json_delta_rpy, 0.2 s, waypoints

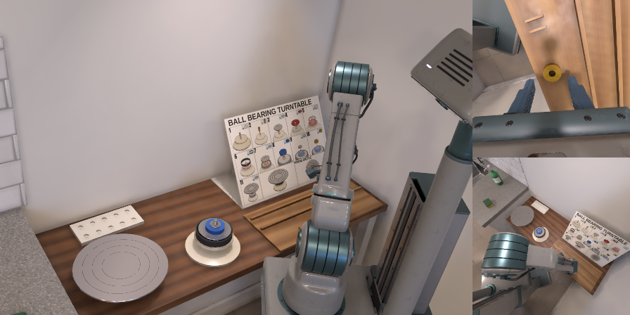R -47 -428 73, 0 0 -100, 41 -91 0, 50. Base. Camera 326 865 1060, -4 -84 -54, -99 -2 10

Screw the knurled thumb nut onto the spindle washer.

{"arm": {"position": {"x": -1.0, "y": -0.4, "z": -20.5}, "rotation": {"roll": -0.8, "pitch": 0.1, "yaw": 0.1}}, "base": {"forward": -0.1, "left": 0.0, "turn_left": 0.0}}
